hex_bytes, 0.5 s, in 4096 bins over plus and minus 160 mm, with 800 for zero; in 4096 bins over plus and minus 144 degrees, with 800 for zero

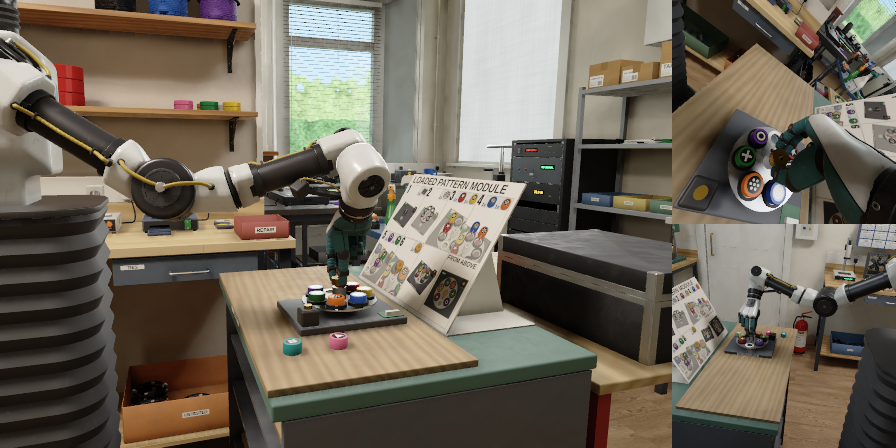R 8 226 894, 0 100 0, -20 0 98, 24, tips 15 26 125, 24 65 126, 6 64 126, -10 40 66, -21 39 59. Base. Camera 317, 0 14 99, 100 -1 0

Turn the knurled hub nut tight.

8017FB8028017FE9B3F1C80C8D97CC7EE7797DD8007C67DF8018007C180A8087C5800800800
